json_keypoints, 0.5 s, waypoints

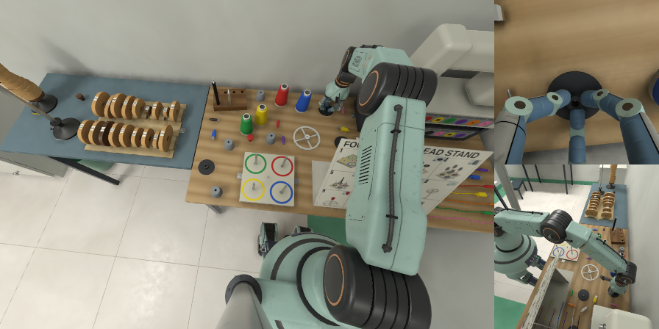R 638 -93 18, 0 0 -100, 62 78 0, 13, tips 0 -16 146, 12 7 146, -11 7 146. Base. Camera 28 216 740, 36 4 -93, 11 -99 0
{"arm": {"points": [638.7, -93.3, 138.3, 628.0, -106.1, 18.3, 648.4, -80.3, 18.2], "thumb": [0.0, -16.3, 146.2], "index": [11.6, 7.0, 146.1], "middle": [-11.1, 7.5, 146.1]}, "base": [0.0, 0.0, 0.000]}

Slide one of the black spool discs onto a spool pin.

{"arm": {"points": [599.0, -64.5, 212.5, 592.0, -72.6, 92.5, 604.4, -56.8, 92.4], "thumb": [0.0, -3.8, 140.6], "index": [-3.0, -2.1, 137.4], "middle": [4.4, -2.7, 136.5]}, "base": [0.0, 0.4, 0.000]}
